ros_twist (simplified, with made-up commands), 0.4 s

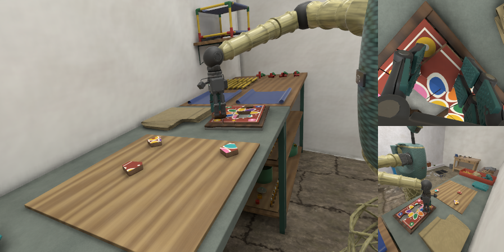R 635 -398 67, 0 0 -100, 50 -87 0, 55. Base. Camera 328 579 344, 41 -86 -31, -91 -38 -13

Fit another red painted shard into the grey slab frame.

twist: {linear: {x: -0.001, y: -0.010, z: -0.003}, angular: {x: 0.00, y: 0.00, z: 0.00}}
gripper: {position: 0.044}
cmd_vel: {linear: {x: 0.000, y: 0.000}, angular: {z: 0.000}}
